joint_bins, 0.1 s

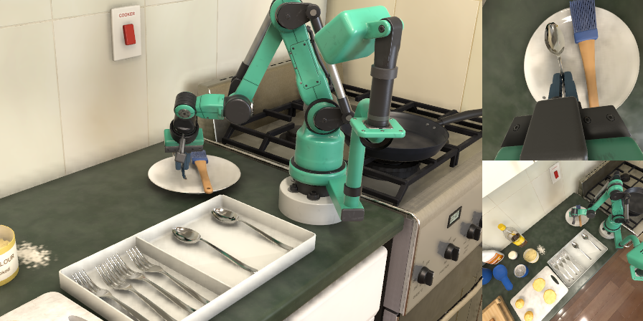R joints 7 23 156 -28 84 79, 266 -115 48, 5 -47 -88, -99 -10 0, 5. Camera 249 1118 591, -8 -91 -40, -100 7 3

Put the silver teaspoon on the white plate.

128 128 128 128 128 128 0
